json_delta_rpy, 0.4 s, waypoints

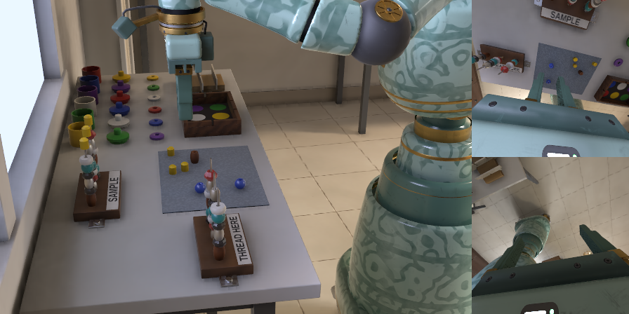R 334 -307 277, 0 0 -100, 0 -100 0, 110. L 560 418 157, 0 0 -100, 12 -99 0, 26. Camera 501 1329 520, -2 -90 -44, -100 2 -1

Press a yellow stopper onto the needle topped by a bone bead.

{"right": {"position": {"x": -0.1, "y": 0.0, "z": -0.1}}, "left": {"position": {"x": 28.6, "y": -74.4, "z": -107.6}, "rotation": {"roll": -0.1, "pitch": -0.2, "yaw": 0.0}}}
